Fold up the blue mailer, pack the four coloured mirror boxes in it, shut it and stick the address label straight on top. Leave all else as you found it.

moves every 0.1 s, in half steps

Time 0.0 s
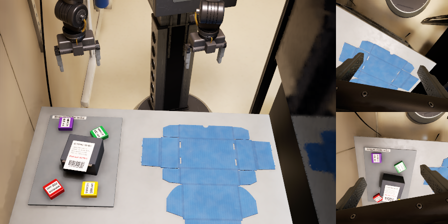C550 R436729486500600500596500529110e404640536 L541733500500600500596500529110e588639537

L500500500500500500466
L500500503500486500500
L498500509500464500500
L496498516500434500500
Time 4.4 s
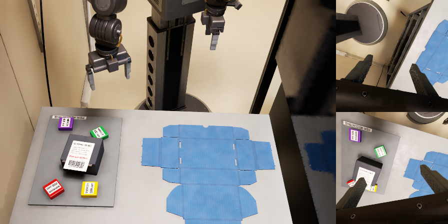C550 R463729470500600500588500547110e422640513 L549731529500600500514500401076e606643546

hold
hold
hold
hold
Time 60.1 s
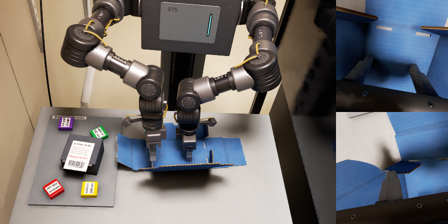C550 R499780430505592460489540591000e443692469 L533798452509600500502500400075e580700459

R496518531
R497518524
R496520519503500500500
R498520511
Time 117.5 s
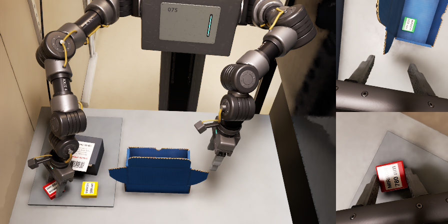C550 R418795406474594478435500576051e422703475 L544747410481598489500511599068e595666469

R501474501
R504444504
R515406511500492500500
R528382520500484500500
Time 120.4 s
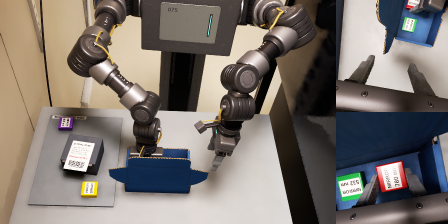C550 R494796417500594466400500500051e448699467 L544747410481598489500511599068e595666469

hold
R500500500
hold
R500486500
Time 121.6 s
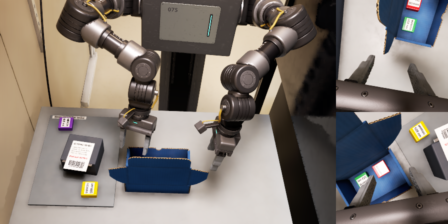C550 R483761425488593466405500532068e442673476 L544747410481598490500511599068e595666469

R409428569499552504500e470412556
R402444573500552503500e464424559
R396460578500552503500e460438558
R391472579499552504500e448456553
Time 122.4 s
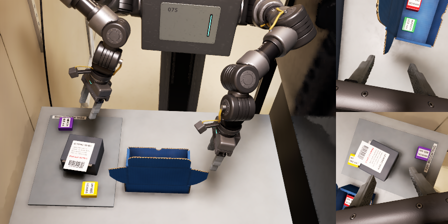C550 R441748457464591481451499587068e424652497 L544747410481598489500511599068e595666469

R398536578499552504500
R402554573500552503500
R412572566500552503500
R424592555500546503500e454562488
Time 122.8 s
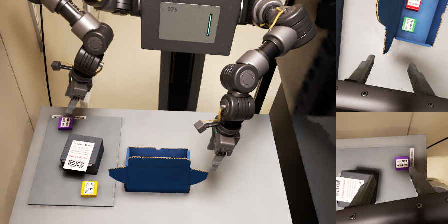C550 R422760471458590494485500599068e412659500 L544747410481598489500511599068e595666469

R441608543500534503500e466574474
R463606528499520501500e470582470
R482588516e479576470
R493558507
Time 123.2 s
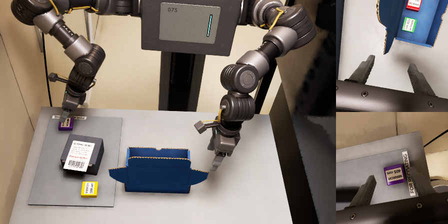C550 R415779476457590499498500600068e406674495 L544747410481598489500511599068e595666469

R500526503
R501506501
hold
hold
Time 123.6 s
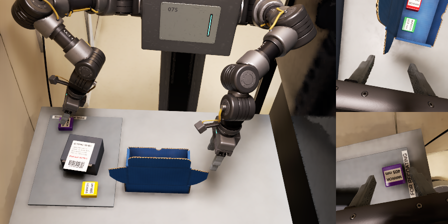C550 R416781476457590499497500600068e406677493 L544747410481598489500511599068e595666469

R503530500500498500500
R504558498501496501500
R504566498
R503550497
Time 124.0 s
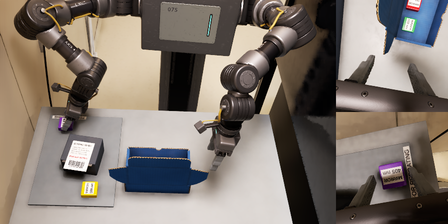C550 R416791476456590499496499600068e407684489 L544747410481598489500511599068e595666469

R501532501
R500518503
hold
R500502500
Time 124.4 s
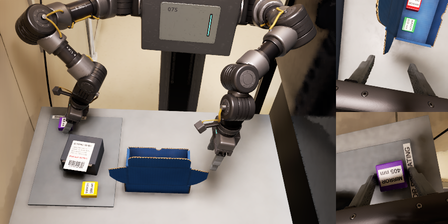C550 R416794476456590498496500600068e407688488 L544747410481598489500511599068e595666469

hold
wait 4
R501498501
hold
hold
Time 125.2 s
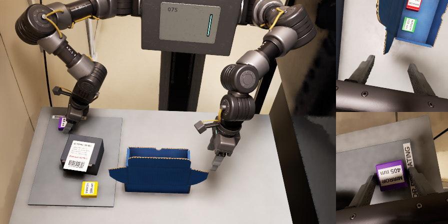C550 R416794476456590498496500600068e407688488 L544747410481598489500511599068e595666469

hold
R500500500500500500496
hold
hold
R501500501500500500496
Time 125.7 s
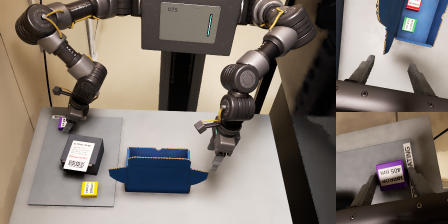C550 R416794476456590498496500600064e407688488 L544747410481598489500511599068e595666469

hold
R500500500500500500496
hold
R500500500500500500496
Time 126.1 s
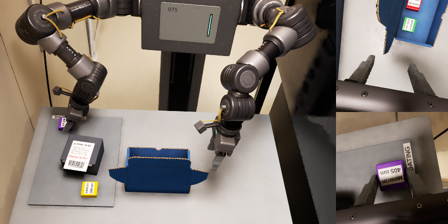C550 R416794476456590498496500600056e407688488 L544747410481598489500511599068e595666469

hold
R500500500500500500496
hold
R500500500500500500496
R503486500
R508460497e506464508
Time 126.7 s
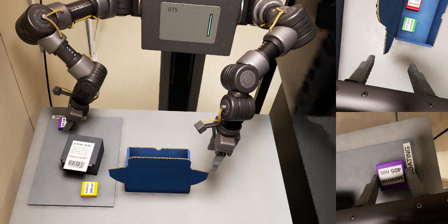C550 R416794476456590498495500600051e407688488 L544747410481598489500511599068e595666469

R531434487500492500500e523442505
R561418475500478500500e545430495
R592420460500462500500e570432483
R610436452500450500500e584444474
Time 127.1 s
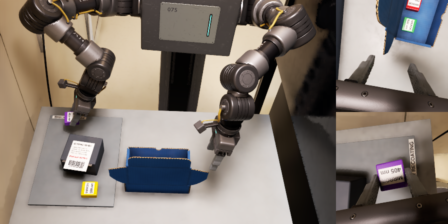C550 R427780471457590492482500598051e415675487 L544747410481598489500511599068e595666469

R620454447500442500500e591458469
R624468443500438500500e588470470
R625478444500438500500e585482473
R628486444500438500500e581492474
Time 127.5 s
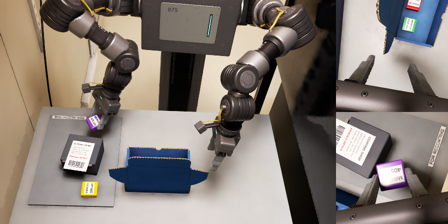C550 R451772460463590476444499583051e433669481 L544747410481598490500511599068e595666469

R628492444499440499500e574498476
R629498442499438499500e567504478
R627502443499438499500e560510479
R627508443499438499500e556518481
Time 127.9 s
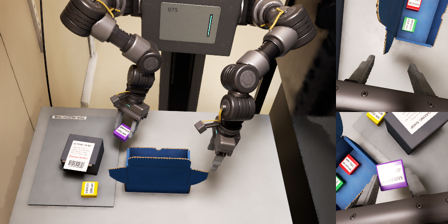C550 R476771449476590463415499553051e448669476 L544747410481598489500511599068e595666469

R627514443499438499500e552526480
R625522444499438499500e547534478
R622532444499444499500e549544477
R617550447500452497500e556556475
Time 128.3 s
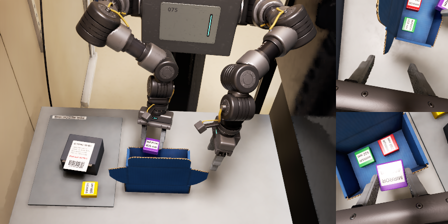C550 R501775438493590457401499515051e458675472 L544747410481598489500511599068e595666469

R595562457500466497500
R560564471
R526562486499496499500
R507558495
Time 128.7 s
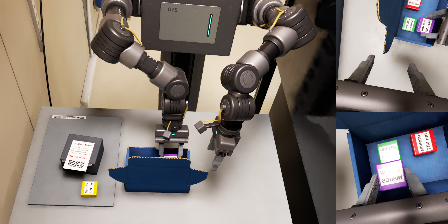C550 R515786432500590457400500500051e467687468 L544747410481598489500511599068e595666469

R497548500
R497536500
R499522501
hold
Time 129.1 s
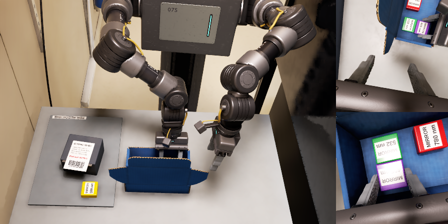C550 R515796432500590456400500500051e468693467 L544747410481598489500511599068e595666469

R500502500
R500500500
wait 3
R500500500500500500517
hold
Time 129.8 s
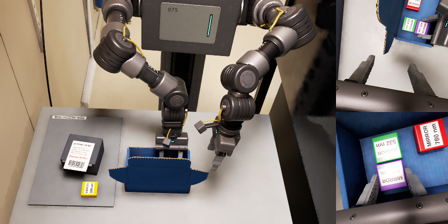C550 R515796432500590456400500500051e468693467 L544747410481598489500511599068e595666469

hold
hold
hold
hold
R499486501
